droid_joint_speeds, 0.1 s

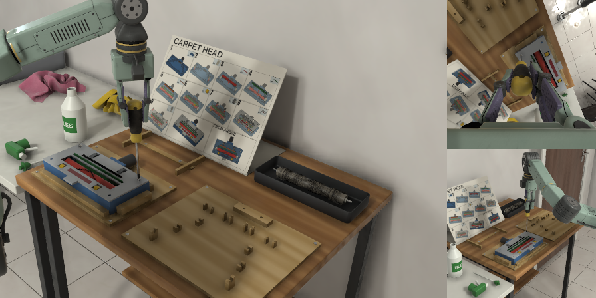R joints -67 110 68 92 67 109 89, 684 140 215, 0 0 -100, -85 53 0, 31. Torso joints 601. Base. Camera 20 -667 706, 68 55 -48, 65 -76 4

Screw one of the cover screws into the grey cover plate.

[0.02, -0.05, -0.06, -0.01, 0.04, 0.05, 1.90, 0.82, -0.009, 0.000, 0.000, 0.00]
